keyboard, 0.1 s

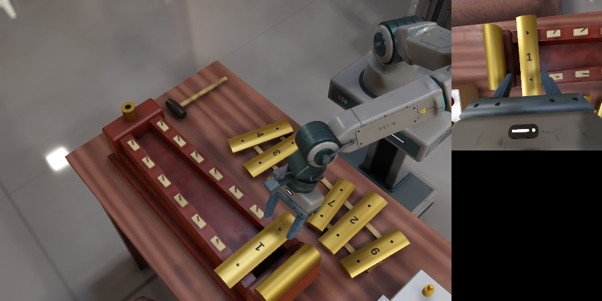R 56 917 467, -31 91 -26, -65 0 76, 60. Camera 1970, -6 81 59, 100 7 0

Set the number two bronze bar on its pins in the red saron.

> d20 f1 w10
